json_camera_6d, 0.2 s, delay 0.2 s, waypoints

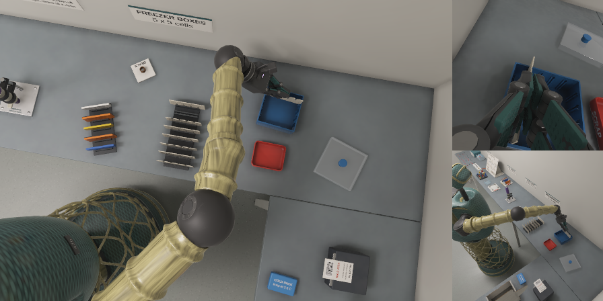R 182 -191 1047, 75 29 59, -28 95 -12, 1. Camera 1907, 1 -13 -99
{"arm": {"position": [0.182, -0.191, 1.047], "rotation": [0.598, 0.074, -0.798, -0.279, 0.953, -0.120], "gripper": 0.001}}

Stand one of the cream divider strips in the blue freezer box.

{"arm": {"position": [0.181, -0.188, 1.073], "rotation": [0.597, 0.073, -0.799, -0.279, 0.953, -0.121], "gripper": 0.000}}
